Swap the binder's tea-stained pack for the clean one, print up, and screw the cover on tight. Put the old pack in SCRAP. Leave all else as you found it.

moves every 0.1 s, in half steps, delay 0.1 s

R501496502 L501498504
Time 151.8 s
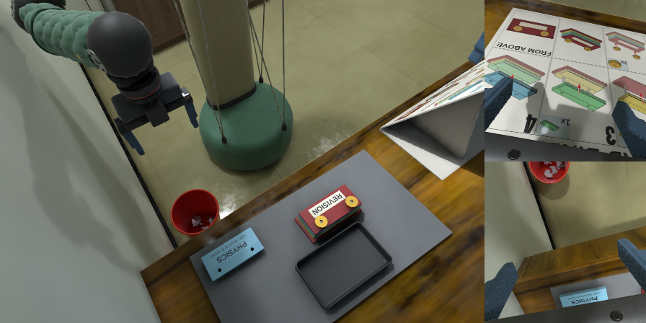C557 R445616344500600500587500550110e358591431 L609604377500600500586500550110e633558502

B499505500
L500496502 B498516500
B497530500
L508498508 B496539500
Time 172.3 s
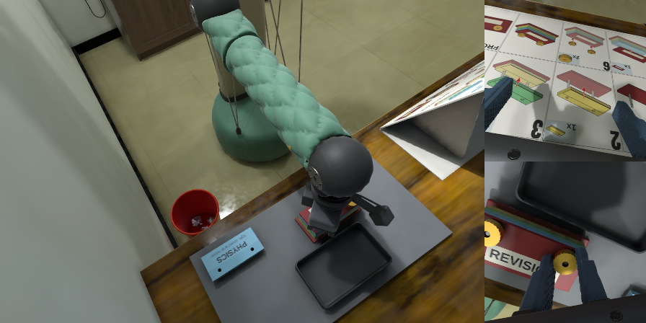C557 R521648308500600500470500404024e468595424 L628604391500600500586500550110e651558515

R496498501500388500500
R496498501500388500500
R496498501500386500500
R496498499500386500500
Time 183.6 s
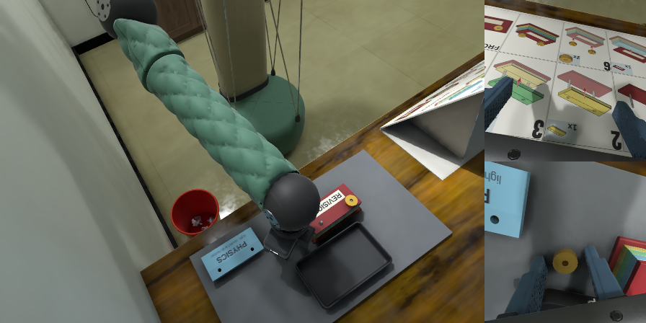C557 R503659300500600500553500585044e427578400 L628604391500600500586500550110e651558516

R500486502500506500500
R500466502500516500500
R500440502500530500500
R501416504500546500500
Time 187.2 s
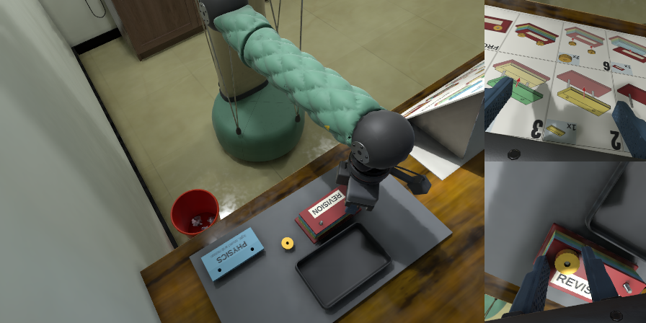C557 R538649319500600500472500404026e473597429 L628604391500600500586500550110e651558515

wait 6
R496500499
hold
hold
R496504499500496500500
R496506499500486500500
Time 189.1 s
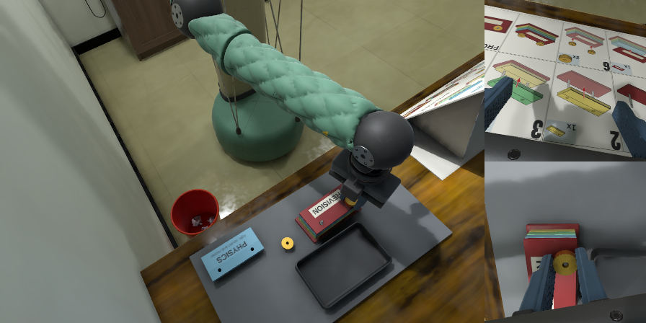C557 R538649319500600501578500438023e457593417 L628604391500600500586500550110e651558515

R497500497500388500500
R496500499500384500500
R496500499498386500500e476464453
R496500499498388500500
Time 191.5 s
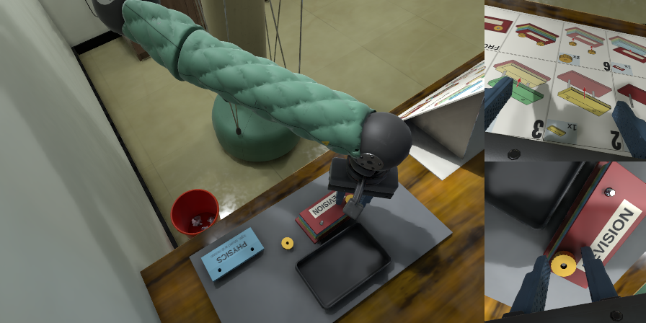C557 R537649318500600500409500541035e435569391 L628604391500600500586500550110e651558516

R500496502500614500500e535522519
R499496504500612500500
R500496502500612500500
R499498504500610500500
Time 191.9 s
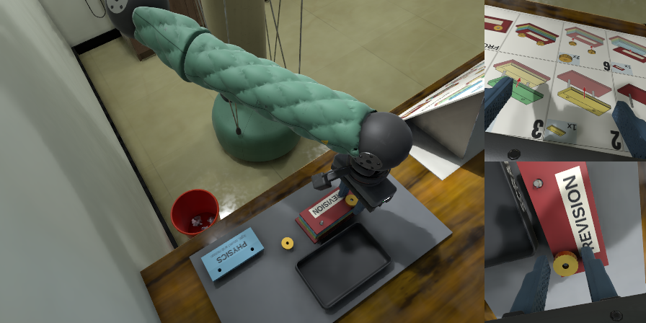C557 R538649318500600500461500592035e436573394 L628604391500600500586500550110e651558516

R498498501500612502500
R500498502500610502500
R500498502500610500500
R500496502500612500500
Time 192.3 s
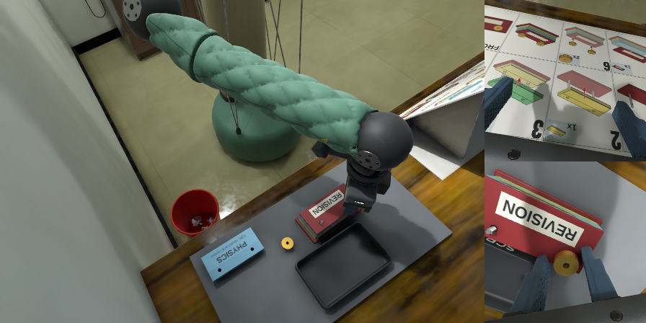C557 R537649318500600500541500591035e441580401 L628604391500600500586500550110e651558516

R498498501500612500500
R500496502500612500500
R500498502500612500500e548518524
R500496502500612502500
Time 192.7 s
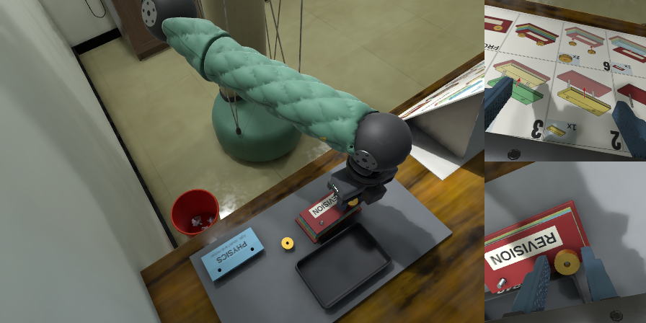C557 R538649318501600501598499520035e449588410 L628604391500600500586500550110e651558516

R498498501500610502500
R500498502498614500500
R500496502498612501500
R500496502500612502500
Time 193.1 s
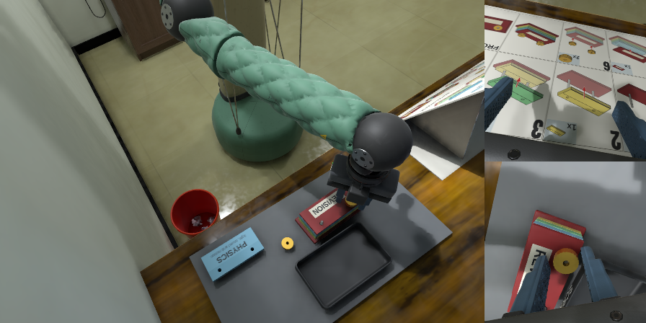C557 R538649318500600500587500451035e455592416 L628604391500600500586500550110e651558516

R500496502500614500500e560504525
R498498501500612500500
R498498501500612502500
R500498502500604502500
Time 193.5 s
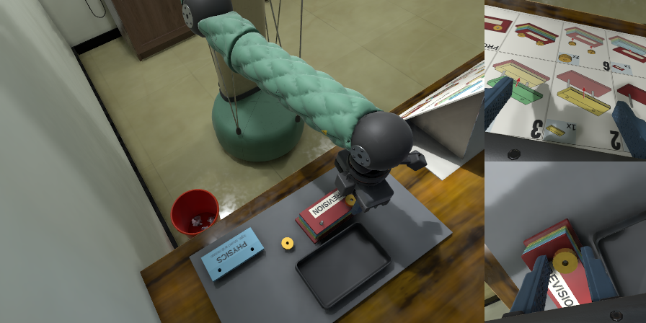C557 R538649318500600501522501402035e465595424 L628604391500600500586500550110e651558516

R500496502498564501500
R498496501498522500500
hold
R496498499500500500481
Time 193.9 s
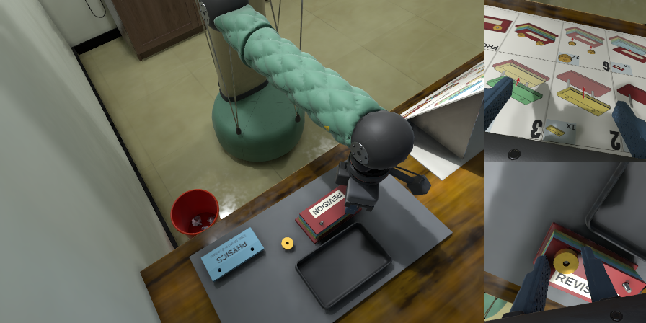C557 R538649319500600500472500404035e473597429 L628605391500600500586500550110e651558515

hold
hold
hold
hold
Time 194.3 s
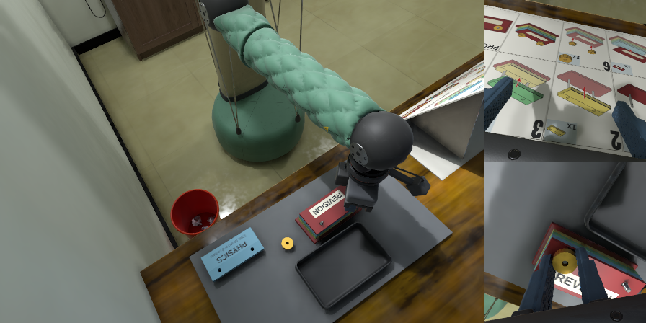C557 R538649319500600500472500404024e473596429 L628604391500600500586500550110e651558515

hold
R498496501500492500500
R498496500500454500500e483486469
R498498500498412500500
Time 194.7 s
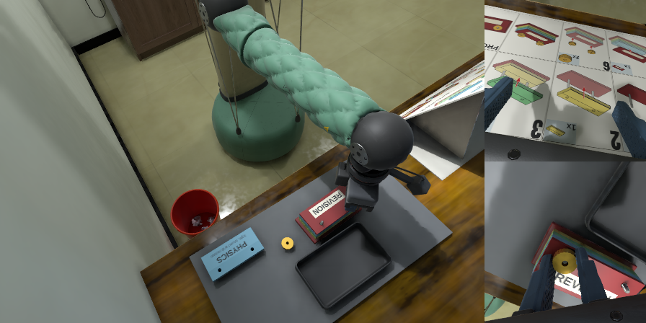C557 R538649319500600500478500403024e473596428 L628604391500600500586500550110e651558515

R496498499500390500500
R496498501500388500500
R496498501500388500500e459474449
R496498501500386500500
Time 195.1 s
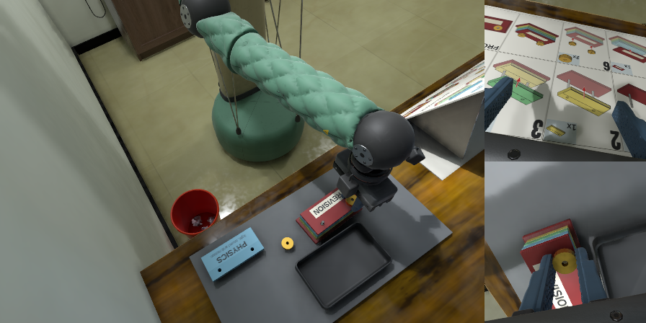C557 R538649319500600500553500415023e463595422 L628604391500600500586500550110e651558515

R496498501500386500500
R496498501500386500504
R496498501502386500500
R496498501502386500500
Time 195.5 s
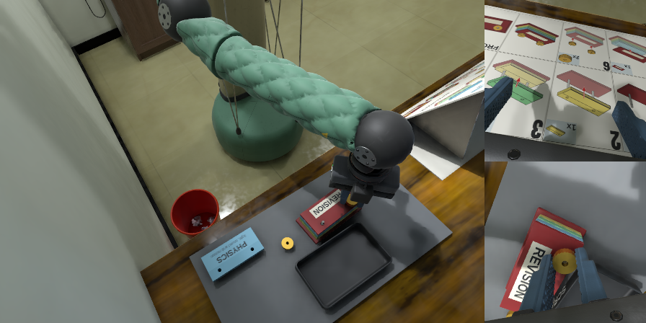C557 R538649319500600500598500482023e452591414 L628604391500600500586500550110e651558516

R496498499500386500500
R496498499500386500500
R494498499500388500500e486460455
R494498499500388500500
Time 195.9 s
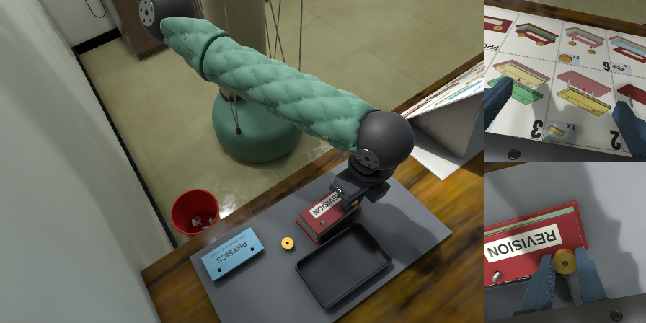C557 R538649319500600500579500561023e445585406 L628604391500600500586500550110e651558516

R494498499500386500500
R496498501500386500500
R496498501500386500500
R496498499498386500500
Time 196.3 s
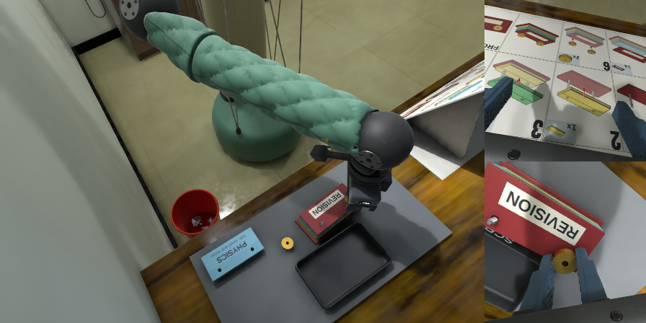C557 R538649319500600500509500600023e439578399 L628604391500600500586500550110e651558516

R496498499498386500500
R496498499500384500500
R496498499500386500500
R498498500498386500500
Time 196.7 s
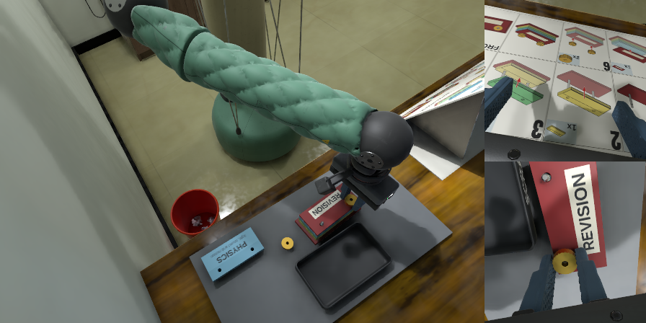C557 R538649319500600501424500565023e435570391 L628604391500600500586500550110e651558515

R498498500498388500500
R498498500498394500500
R498498500500430500500
hold
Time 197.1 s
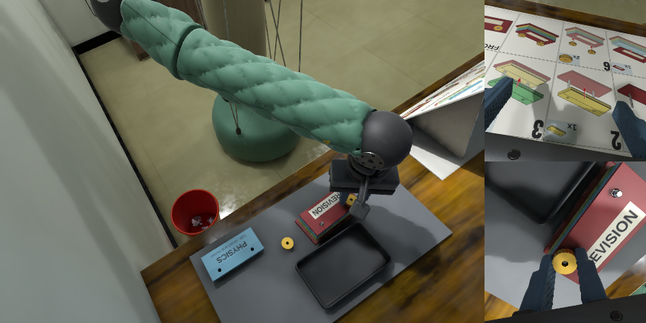C557 R538649319500600500400500505023e434566388 L628604391500600500586500550110e651558515

hold
R498498500498500500500
R500496502500500500500
hold
hold
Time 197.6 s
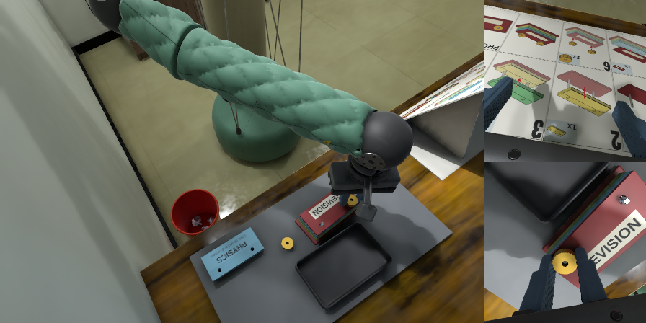C557 R538649319500600501400500500023e434565387 L628604391500600500586500550110e651558515

hold
R498496501500500500512
hold
hold
hold
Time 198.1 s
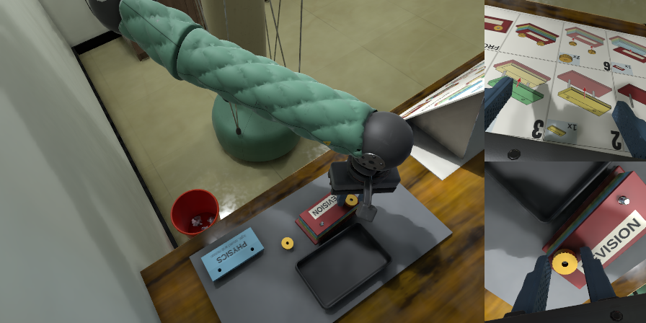C557 R538648319500600501400500500035e434565387 L628604391500600500586500550110e651558516

R500498502500504500500
R500498502498538500500
R498498500498580500500
R498498501500604500500
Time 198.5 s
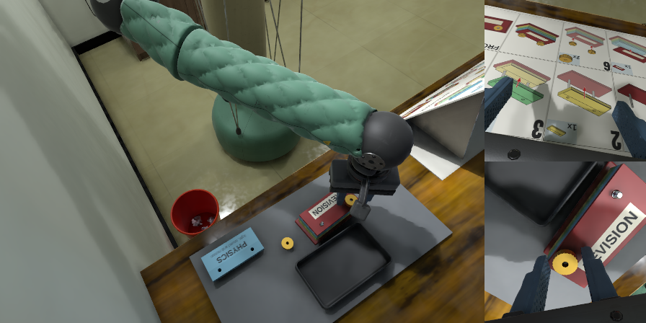C557 R538649319500600500402500519035e434566388 L628604391500600500586500550110e651558516

R500498502500612500500
R501498504500612502500
R500496502500614502500
R500498502500612500500
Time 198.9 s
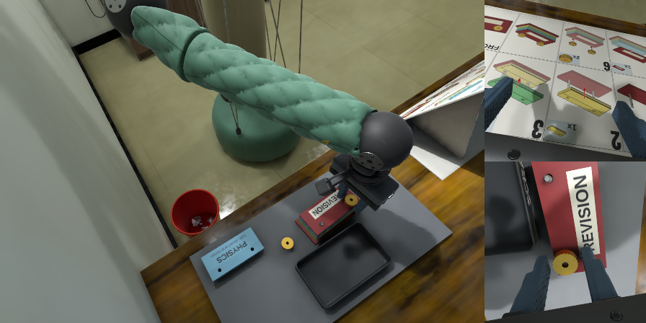C557 R537649318500600500457500590035e437573394 L628604391500600500586500550110e651558516

R500498502500612500500
R498498501500610500500
R500496502498610500500
R500498502500610502500
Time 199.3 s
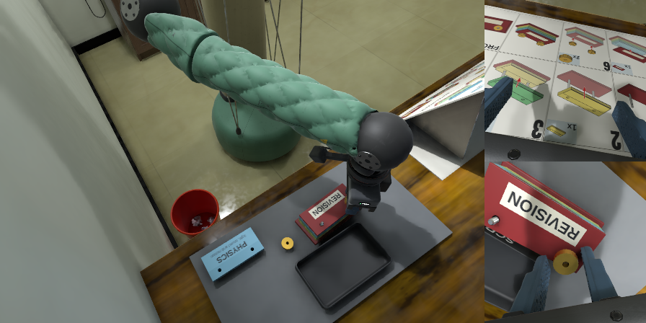C557 R537649318500600500527499596035e440579399 L628604391500600500586500550110e651558516

R500496502500614502500
R498498501500612500500
R500496502500614500500e545518525
R500498502500612500500
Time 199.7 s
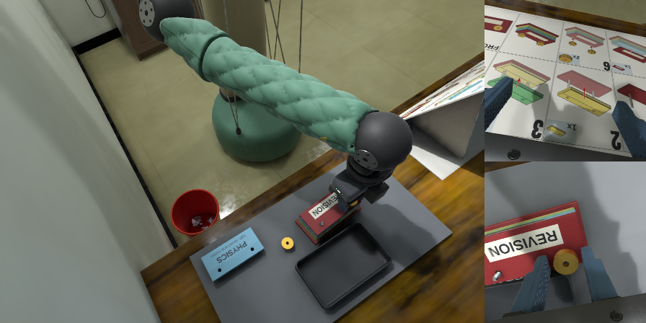C557 R537649318500600501590499544035e445585406 L628604391500600500586500550110e651558516

R500496502500612502500
R499498504500612502500
R500496502498610501500
R498496501498614500500
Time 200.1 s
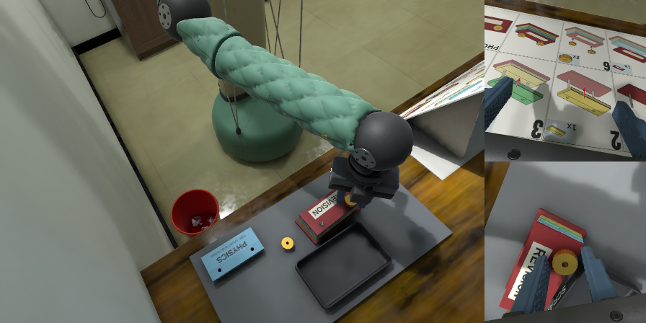C557 R538649318500600501594500465035e453590413 L628604391500600500586500550110e651558516

R500498502500614500500e557508526
R498498501500610500500
R500496500500612502500
R500496502500610502500
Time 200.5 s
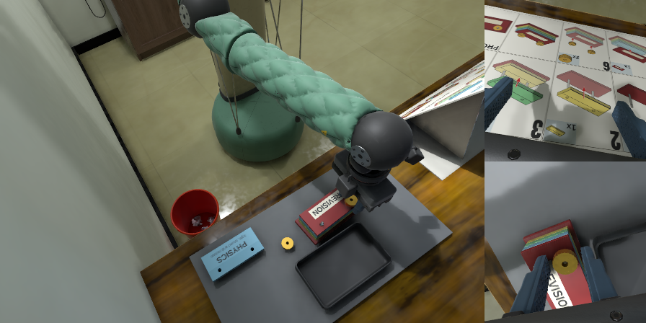C557 R537648318500600501536500407035e462595421 L628604391500600500586500550110e651558516

R500496502498608501500
R498498501498574501500
R498498501500532500500e520490493
hold
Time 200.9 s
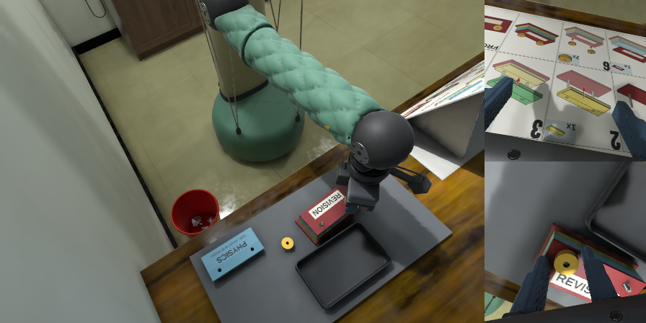C557 R538648319500600500473500404035e473597429 L628605391500600500586500550110e651558515

R496498499500500500481
hold
hold
R498496501
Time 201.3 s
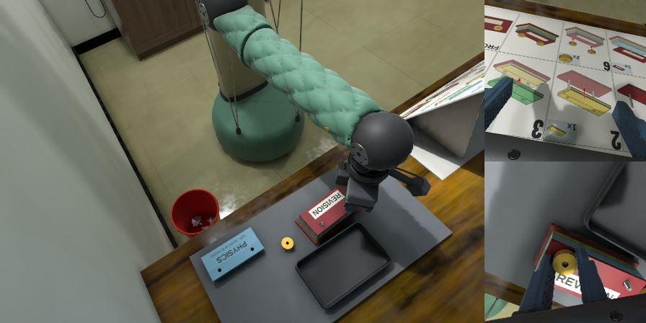C557 R538649318500600501472501404024e473596428 L628604391500600500586500550110e651558515

R498496501498496500500
R498496501498462500500
R498498501500418500500
R496498499500394500500
